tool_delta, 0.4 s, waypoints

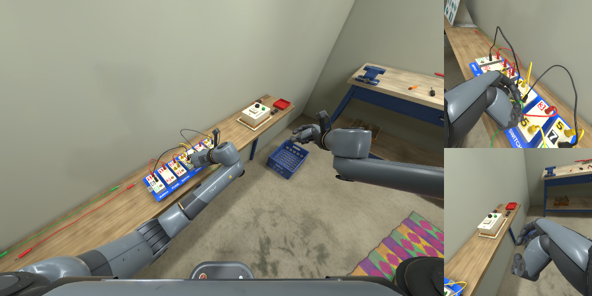R 277 407 428, -59 69 42, 68 15 71, 8, tips 17 29 107, 25 63 109, 6 44 75, -13 40 67. L -110 550 454, -14 70 70, 92 -17 35, 0, tips 17 -36 108, 24 -51 109, 6 -44 69, -13 -40 60. Base. Head 0 48. Camera 624, 0 74 67, 100 0 0

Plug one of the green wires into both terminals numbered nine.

R500500501500500500501t500500500i500501500m500500500r500501499 L492497508500500500500t502488494i499509494m500500495r500499497 B500500500
